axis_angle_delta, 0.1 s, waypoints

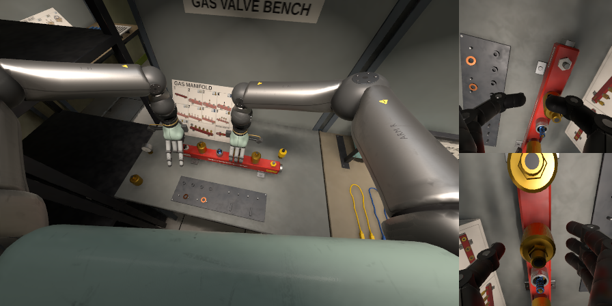R 537 -19 124, -1 1 -100, -99 16 1, 79, tips 0 -49 145, 23 47 147, 0 47 147, -23 47 146. L 521 234 179, 0 -1 -100, 100 0 0, 22, tips 0 21 129, 23 -103 129, 0 -19 131, -23 -99 132. Base. Head 2 57. Camera 126 4 747, 54 2 -84, 4 -100 0

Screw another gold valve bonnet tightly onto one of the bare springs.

right position: 0.0 0.1 -0.1; rotation: -0.05 -0.35 0.94 0.3; gripper: 7.8; thumb: 0.0 0.0 0.0; index: 0.0 0.0 0.0; middle: 0.0 0.0 0.0; ring: 0.0 0.0 0.0
left position: 0.1 0.1 -0.1; rotation: 0.91 0.41 -0.11 0.1; gripper: 2.3; thumb: 0.0 0.0 0.0; index: 0.0 -0.1 0.0; middle: 0.0 0.0 0.0; ring: 0.0 -0.4 -0.4
base: 0.0 0.0 0.0
head: 0.0 -0.3
